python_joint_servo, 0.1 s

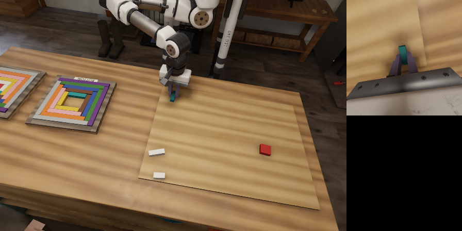R joints 81 99 -88 141 -83 84 64, 542 -50 31, 0 0 -100, -7 -100 0, 16. Torso joints 578. Base. Camera 1125 13 641, -61 -6 -79, -17 98 6
arm.servo_j([1.405, 1.732, -1.537, 2.459, -1.441, 1.464, 1.123])
arm.gripper.move(0.016)
torso.move(0.578)
base.move(0.000, 0.000, 0.000)

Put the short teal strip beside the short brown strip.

arm.servo_j([1.413, 1.745, -1.499, 2.453, -1.403, 1.478, 1.112])
arm.gripper.move(0.009)
